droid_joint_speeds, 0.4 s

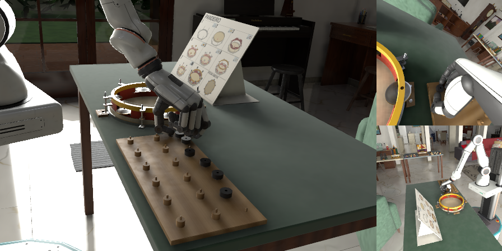R joints 25 15 142 -124 23 138, 447 -234 8, -1 0 -100, 57 -82 0, 16, tips 24 40 154, 24 93 156, 9 61 105, -14 57 94, -30 55 85. Torso joints 489. Base. Camera -146 -936 426, 61 69 -38, 76 -64 6

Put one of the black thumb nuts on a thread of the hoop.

[0.00, 0.00, 0.00, 0.00, 0.00, 0.00, 0.93, 0.000, 0.000, 0.000, 0.000, -0.010, 0.002, 0.000, 0.000, 0.000, 0.000, 0.000, 0.000, 0.000, 0.000, 0.000, 0.000, 0.000, 0.000, 0.000]
